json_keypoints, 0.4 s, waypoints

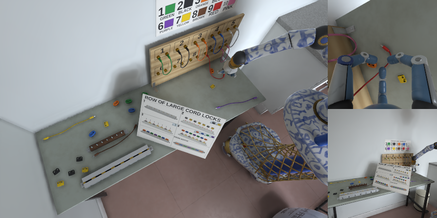R 526 341 73, 31 -19 -93, -78 51 -36, 25, tips 0 -21 133, 17 10 133, -17 10 133. Base. Camera -21 986 1016, 38 -16 -91, -29 -96 4
{"arm": {"points": [488.9, 364.1, 184.7, 543.2, 329.7, 80.9, 508.3, 352.5, 64.8], "thumb": [0.0, -20.7, 132.5], "index": [17.3, 10.3, 132.8], "middle": [-17.3, 10.2, 132.6]}, "base": [0.0, 0.0, 0.000]}

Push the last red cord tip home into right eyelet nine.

{"arm": {"points": [490.8, 359.0, 177.9, 541.0, 322.8, 72.7, 507.2, 347.3, 57.5], "index": [16.9, 9.6, 132.0], "middle": [-17.7, 9.8, 132.8]}}
